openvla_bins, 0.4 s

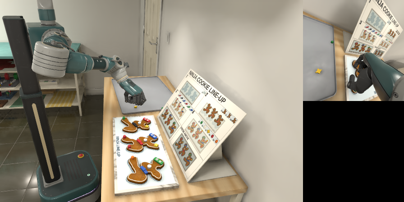R -85 21 983, -6 89 46, 94 20 -27, 14, tips 18 27 106, 18 67 108, 7 44 74, -10 40 66, -21 39 60. Base. Camera 554, 5 -88 -46

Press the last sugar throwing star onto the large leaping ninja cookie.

125 115 189 131 99 112 37 128 128 128 128 128 128 128 128 128 128 128 128 128 128 128 128 128 128
